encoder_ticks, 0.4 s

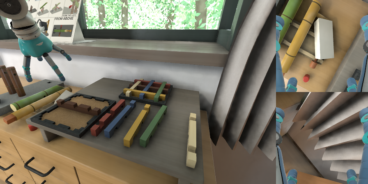R joints 8 -3 4 138 10 -88 81, 456 -246 180, 79 18 -59, 20 -98 -4, 126, tips 0 -73 123, 72 0 123, 0 72 123, -72 0 123. L joints 44 79 -40 107 -121 76 18, 520 460 187, 42 20 -89, 86 -41 31, 126, tips 0 73 123, 73 0 123, 0 -73 123, -73 0 123. Torso joints 316. Base. Camera 166 26 316, 86 26 -44, 29 -96 0
2139,2019,2094,3623,2161,1041,2975,126,0,-73,123,72,0,123,0,72,123,-72,0,123,2552,2944,1591,3268,671,2916,2251,126,0,73,123,73,0,123,0,-73,123,-73,0,123,316,0,0,2048

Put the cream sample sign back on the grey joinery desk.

2139,2018,2094,3623,2161,1041,2975,126,0,-73,123,72,0,123,0,72,123,-72,0,123,2674,2823,1494,3001,787,3007,1828,126,0,73,123,73,0,123,0,-73,123,-73,0,123,316,0,0,2048
